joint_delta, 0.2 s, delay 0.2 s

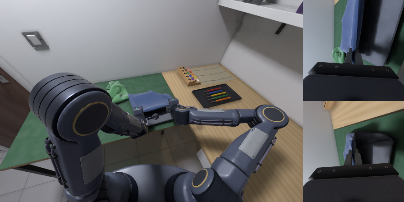R joints 42 61 72 129 -135 70 172, 515 -125 896, 80 8 -59, -57 -18 -80, 7. L joints -59 37 -28 134 -127 37 77, 454 64 897, 81 3 -58, -57 -19 -80, 8. Torso joints 450. Base. Head 0 49. Camera 51 -1 1461, 66 0 -75, 0 -100 0

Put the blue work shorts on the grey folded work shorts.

R549585502559399560497499 L497564544535477584597498 B500500500 E500500
